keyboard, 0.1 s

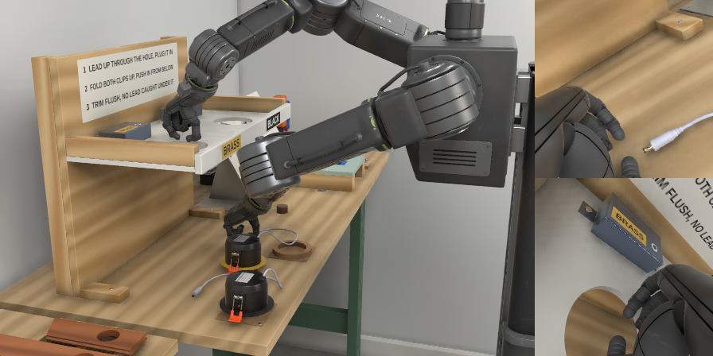R -167 292 1259, 8 99 9, -78 0 63, 11, tips 14 22 90, 15 54 90, 6 36 62, -9 34 55, -18 33 49. L -62 570 1446, 9 97 24, 94 0 -34, 10, tips 14 -23 89, 15 -54 90, 5 -37 61, -8 -34 55, -18 -33 49. Base. Camera 588, 0 28 96, 100 1 0

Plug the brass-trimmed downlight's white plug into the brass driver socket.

R> d1 z3 thumb 0 -1 1 L> z3
